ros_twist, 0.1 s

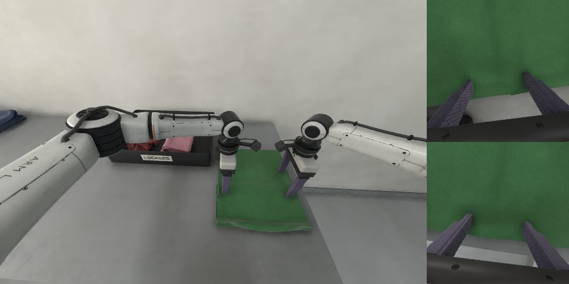R 483 -244 18, -4 0 -100, 100 4 -4, 96. L 470 -8 18, -3 -1 -100, -100 -4 3, 96. Base. Head 6 43. Camera 152 8 512, 73 7 -68, 10 -100 0

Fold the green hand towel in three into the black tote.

right_twist: {linear: {x: 0.014, y: 0.002, z: -0.003}, angular: {x: 0.00, y: 0.00, z: 0.00}}
right_gripper: {position: 0.086}
left_twist: {linear: {x: 0.018, y: 0.001, z: 0.001}, angular: {x: -0.02, y: 0.08, z: 0.00}}
left_gripper: {position: 0.086}
cmd_vel: {linear: {x: 0.000, y: 0.000}, angular: {z: 0.00}}
head: {pan: 0.00, tilt: 0.00}
